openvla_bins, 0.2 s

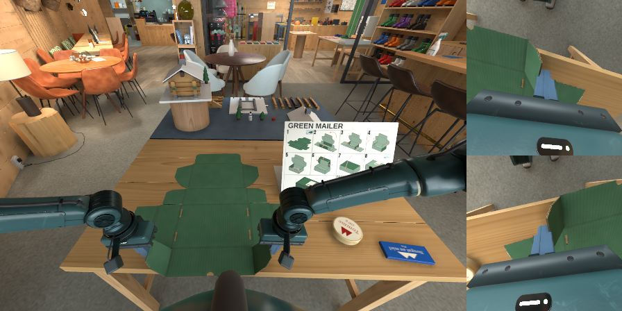R 112 268 516, -10 78 62, -99 -7 -8, 0. L -246 273 510, 12 77 63, -99 10 6, 0. Base. Head -1 39. Camera 589, 0 -78 -63

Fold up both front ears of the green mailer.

111 122 123 128 128 128 0 145 121 123 128 128 128 0 128 128 128 128 128
